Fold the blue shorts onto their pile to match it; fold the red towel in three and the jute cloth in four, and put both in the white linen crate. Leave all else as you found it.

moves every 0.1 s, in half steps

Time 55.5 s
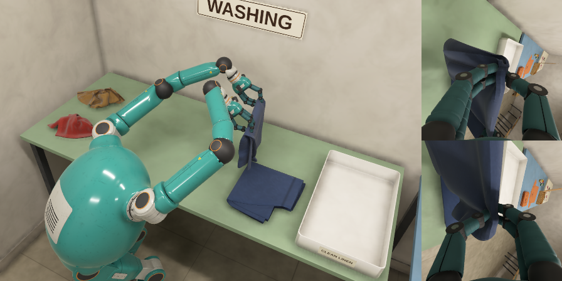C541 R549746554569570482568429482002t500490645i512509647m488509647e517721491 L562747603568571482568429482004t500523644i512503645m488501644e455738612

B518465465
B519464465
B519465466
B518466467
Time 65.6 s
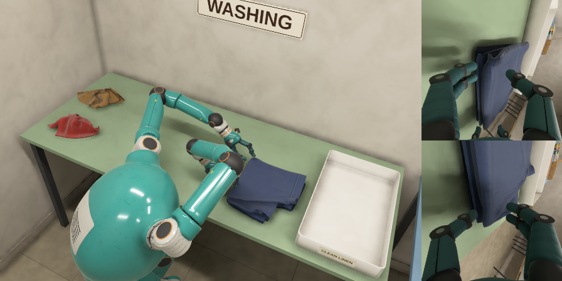C541 R529806531569564466558423471050t500466645i512533646m488533647e523735493 L551806578568564466558424471050t500534646i512467647m488466646e443756626

R465496518e456480524 L465494518
R467492518 L467492518
R467484517 L467486517
R465470518 L467470517
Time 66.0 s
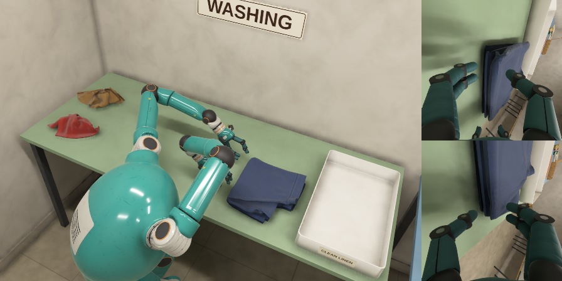C541 R522804534569564466558423472050t500466645i512533646m488533647e516732497 L543804581568564466558424471050t500534646i512467647m488466646e434752625

R462456519 L464454520
R462444519 L460442520
R467448517 L465446516
R482470509 L483470507
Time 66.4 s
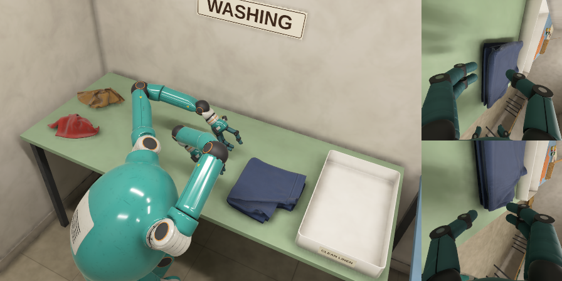C541 R515794538569564466558423471050t500466645i512533646m488533647e509728498 L536794585569564466558423471050t500534646i512467647m488466646e423747622

L497494503500500500500
hold
hold
R510498501498490508500t500501500m500499500 L500498500500496506500t500499500i500501500
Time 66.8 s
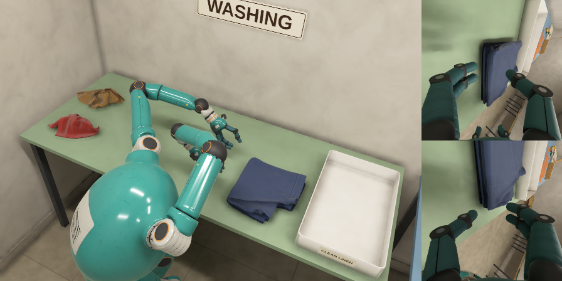C541 R513792539569564466558423472050t500466645i512533646m488533647e509728498 L535792586568564466558423471050t500534646i512467647m488466646e422747622

R523496501495478515500t500507499i500495499m500495499 L499496502502490513500t500493498i500506499m500505499
R529496501496472520500t500503500i500497500m500497500 L499494504503488518500t500498500i500503500m500503500
R529496501496472520500t500508499i500494499m500494499e537488466 L498494506505488518500t500492498i500506499m500506499
R527494502494472517500t500499501i500500501m500500501 L496496505505488518500t500502501i500499501m500500501
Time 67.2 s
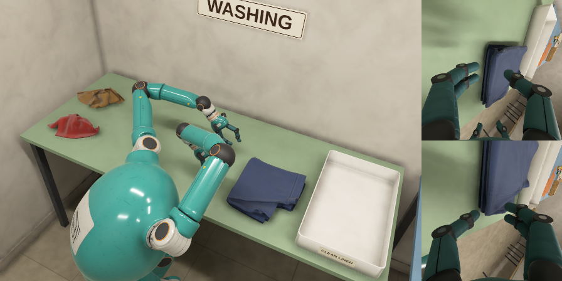C541 R519791539565572476571431486042t500470645i512530646m488530646e517726492 L534791587563573473568431475042t500530645i512471646m488470646e426748623

R527494502494472517500m500501500 L497496503503488518500i500499500
R527496501496472520500 L497494501503488518500
R529496501496472520500t500498500i500501500m500501500 L499496504503490518500
R528496503494472519500 L499496504503490518500
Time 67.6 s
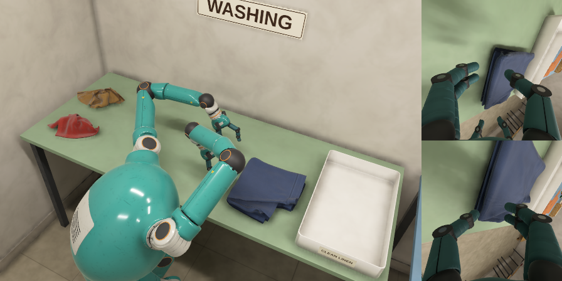C541 R525790540559580487581441505044t500469646i512530647m488530646e525726484 L533790588555581479579442480045t500532646i512470646m488469647e431749624

R528496503494472519500 L497496503503488518500
R528494503496472520500 L497496503503488518500
R529496501496472518500 L499496504503488518500
R529496501494472517500 L499496504503488518500e536500499
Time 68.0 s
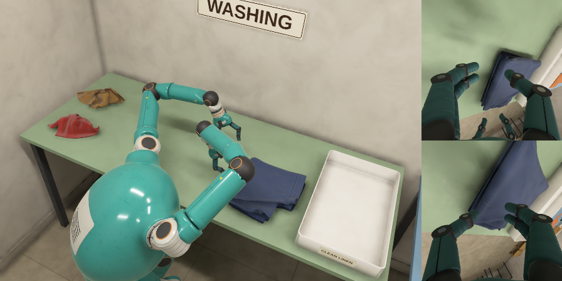C541 R530789541550586494585452523045t500468646i512531647m488531646e533728477 L533789589546587485586452486045t500532646i512470646m488469647e438750624

R527496502494472519500 L497496503502490520500
R527494502494472519500 L499496504503490518500
R528496503496472520500 L499496504505488518500
R528496503496474520500e520514477 L499496504505488518500
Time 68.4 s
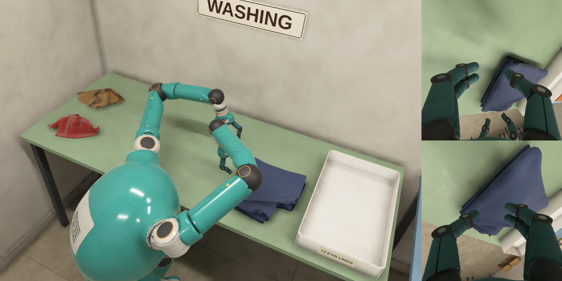C541 R536788542536593500583467545045t500468646i512531647m488531646e539732471 L532788590533594491594466494045t500532646i512470646m488469647e446750624

R528496503494474517500e514510482 L499496504503488518500
R528496503494472517500 L496496505503488518500
R528496503496470520500 L496496505503490518500
R530496504496472520500 L499498504503490518500
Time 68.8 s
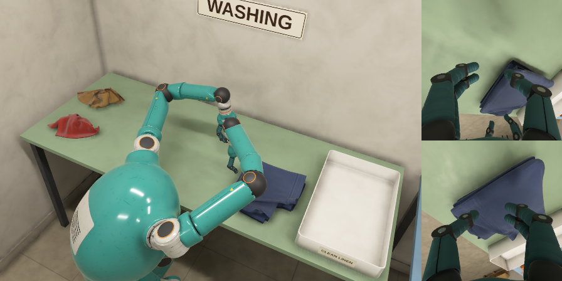C541 R542788542523597502575481563045t500468646i512531647m488531646e543735467 L531787591521598495598479502045t500532646i512470646m488469647e453750623

R528496505494472517500 L499498504503488518500e533490490
R528496505494472517500 L499496504503488518500
R528494503496472520500 L499496504503488518500
R528496503496472520500 L499498504505490518500
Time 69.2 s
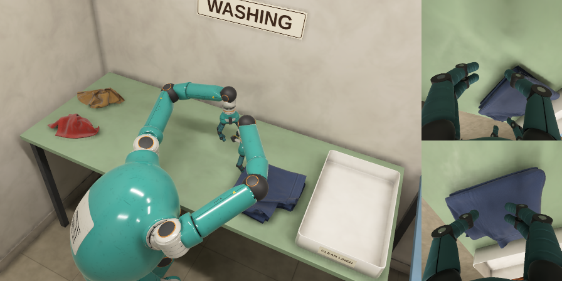C541 R548787543508600502562493578045t500468646i512531647m488531646e544740468 L530787592508600498599492510045t500532646i512470646m488469647e460749621

R526498504495474515500 L499498504503490516500
R516498503497484510500 L499498504503494511500
R504498501499494504500 L499500502501498504500
R500500500 L500500500
